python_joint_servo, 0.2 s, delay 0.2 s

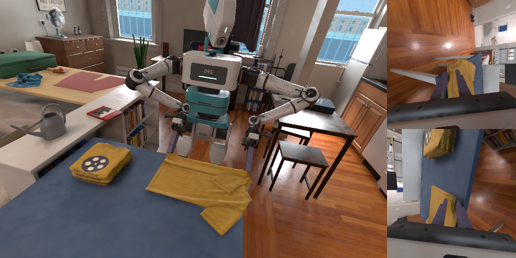R joints 86 21 -129 126 12 -90 36, 466 -93 833, 82 1 -58, -58 -1 -82, 26. L joints 77 74 -124 133 -12 -59 15, 461 299 833, 82 1 -57, 57 0 82, 26. Torso joints 345. Base. Camera 1201 175 1442, -84 -18 -51, -26 96 9
right.servo_j([1.497, 0.369, -2.245, 2.195, 0.204, -1.576, 0.631])
right.gripper.move(0.026)
left.servo_j([1.350, 1.287, -2.156, 2.325, -0.202, -1.038, 0.266])
left.gripper.move(0.026)
torso.move(0.345)
base.move(0.000, 0.000, 0.000)

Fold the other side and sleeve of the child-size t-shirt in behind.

right.servo_j([1.495, 0.359, -2.254, 2.242, 0.209, -1.621, 0.654])
left.servo_j([1.339, 1.318, -2.163, 2.373, -0.208, -1.058, 0.250])
